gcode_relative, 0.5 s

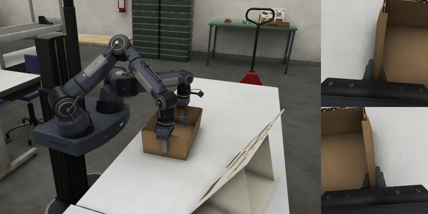R 495 -100 39, 0 0 -100, 11 -99 0, 6. L 458 215 38, 0 0 -100, 11 -99 0, 6. Base. Camera 879 -1022 684, -37 83 -41, 91 41 1

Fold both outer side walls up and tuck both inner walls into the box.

T1 G91 G1 X-1.0 Y-0.5 Z-12.7 A0.0 B0.0 C0.0 S7.2
T2 G91 G1 X-0.7 Y-0.1 Z-11.5 A0.0 B-0.1 C0.0 S7.4
